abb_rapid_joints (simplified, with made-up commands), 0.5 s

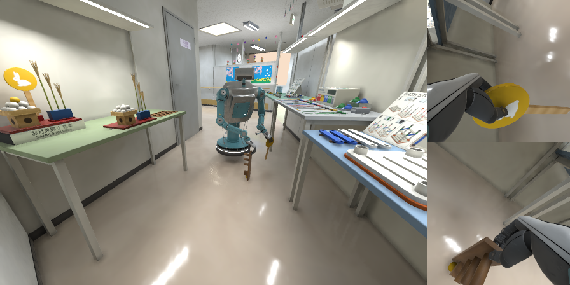R joints 48 16 -61 75 18 -43 15, 539 -44 334, -5 -8 -100, 76 64 -9, 6, tips 14 32 124, 22 53 125, 4 55 125. L joints 1 27 -31 105 -40 -68 55, 372 312 347, -9 46 -88, -99 -16 2, 3, tips 14 -36 124, 20 -53 126, 3 -55 125. Torso joints 20. Base. Camera 1819 -878 1036, -88 29 -37, 32 95 -1
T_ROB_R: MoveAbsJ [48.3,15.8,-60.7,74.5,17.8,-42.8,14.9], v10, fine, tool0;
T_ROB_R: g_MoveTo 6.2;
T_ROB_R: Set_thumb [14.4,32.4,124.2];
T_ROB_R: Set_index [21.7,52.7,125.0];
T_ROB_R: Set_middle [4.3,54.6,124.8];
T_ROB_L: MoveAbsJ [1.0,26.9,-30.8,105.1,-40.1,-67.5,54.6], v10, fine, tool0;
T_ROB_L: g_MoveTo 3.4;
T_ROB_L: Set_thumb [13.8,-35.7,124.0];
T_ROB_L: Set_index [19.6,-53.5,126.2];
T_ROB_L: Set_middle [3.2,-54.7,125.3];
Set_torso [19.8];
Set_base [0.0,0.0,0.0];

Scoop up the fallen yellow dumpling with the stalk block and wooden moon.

T_ROB_R: MoveAbsJ [48.3,15.8,-60.7,74.7,17.8,-43.1,15.0], v50, fine, tool0;
T_ROB_R: g_MoveTo 0.0;
T_ROB_R: Set_thumb [20.9,63.4,111.1];
T_ROB_R: Set_index [18.6,30.6,112.9];
T_ROB_R: Set_middle [4.6,47.7,121.3];
T_ROB_L: g_MoveTo 0.0;
T_ROB_L: Set_thumb [15.7,-59.7,114.1];
T_ROB_L: Set_index [19.5,-36.7,119.3];
T_ROB_L: Set_middle [4.2,-46.1,121.3];
Set_base [-15.3,-14.4,0.0];
